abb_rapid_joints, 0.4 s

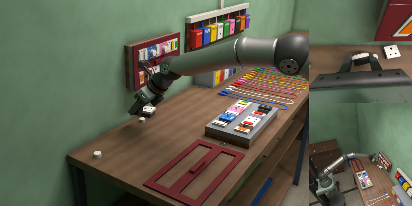R joints -17 64 -25 51 33 30 -14, 877 94 79, 64 4 -76, 8 -100 2, 45. Torso joints 434. Base. Camera 199 909 546, 55 -74 -39, -81 -59 -1
MoveAbsJ [-17.2,63.5,-24.9,51.0,32.6,29.8,-14.5], vmax, fine, tool0;
g_MoveTo 45.2;
Set_torso [434.0];
Set_base [0.0,0.0,0.0];

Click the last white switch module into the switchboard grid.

MoveAbsJ [-3.9,54.6,-8.3,58.3,34.5,43.2,-52.8], vmax, fine, tool0;
g_MoveTo 35.5;
Set_base [0.0,0.1,0.0];
